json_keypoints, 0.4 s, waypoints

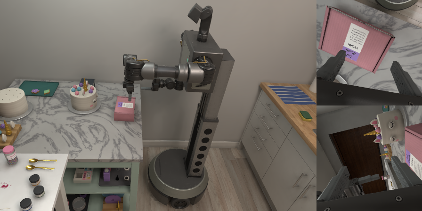R 381 -162 1025, 100 9 0, 0 0 -100, 80. L 481 1 1020, 0 -12 -99, -15 98 -12, 85. Base. Camera 455 1387 1953, -11 -80 -59, -99 6 10
{"right": {"points": [261.9, -172.8, 1024.3, 381.2, -161.5, 1074.7, 381.6, -161.9, 974.9]}, "left": {"points": [481.0, 16.2, 1139.3, 473.4, 53.0, 1013.8, 489.0, -50.2, 1026.6]}, "base": [0.0, 0.0, 0.000]}

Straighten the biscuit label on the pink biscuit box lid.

{"right": {"points": [262.2, -173.7, 1024.1, 381.5, -162.6, 1074.6, 382.0, -163.0, 974.8]}, "left": {"points": [483.4, 22.5, 1150.6, 474.2, 66.0, 1024.2, 492.0, -51.3, 1039.0]}}
